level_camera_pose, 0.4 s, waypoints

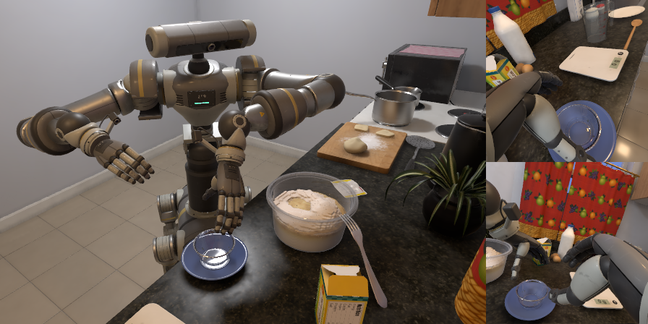R -213 352 621, 70 71 -7, 43 -49 -75, 44, tips 13 11 104, 18 67 105, 4 68 105, -11 68 102, -23 70 92. L -71 430 575, -40 91 -14, -32 0 95, 81, tips 13 22 96, 18 -100 97, 3 -100 99, -10 -101 96, -24 -98 78. Camera 551, 0 47 88, 100 1 0
R447588405570571493543451425044t500500500i500500500m500500500r500500500l500500500 L482608394460591486468500595081t500500500i500500500m500500500r500500500l500500500

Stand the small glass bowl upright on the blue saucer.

Rl500501500 L484596402460591487468500595081
